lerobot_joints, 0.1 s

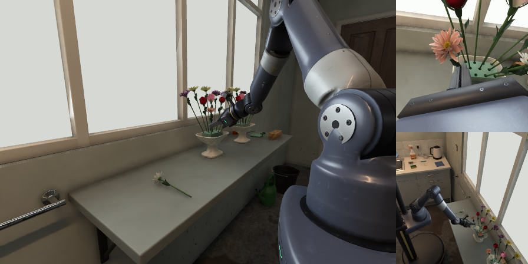R joints 60 47 90 103 37 -153, 471 -457 173, 83 -27 -49, -10 -93 35, 3. Torso joints 539. Base. Camera 205 390 324, 36 -91 -21, -93 -37 0
{"j1.pos": 60.2, "j2.pos": 46.7, "j3.pos": 89.6, "j4.pos": 102.8, "j5.pos": 36.8, "j6.pos": -153.5, "grip.pos": 2, "t1.pos": 538.8, "forward.pos": 0.0, "left.pos": 0.0, "turn_left.pos": 0.0}

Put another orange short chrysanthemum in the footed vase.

{"j1.pos": 60.3, "j2.pos": 48.5, "j3.pos": 89.2, "j4.pos": 105.6, "j5.pos": 37.2, "j6.pos": -157.3, "grip.pos": 4, "t1.pos": 538.8, "forward.pos": 0.0, "left.pos": -0.1, "turn_left.pos": 0.0}
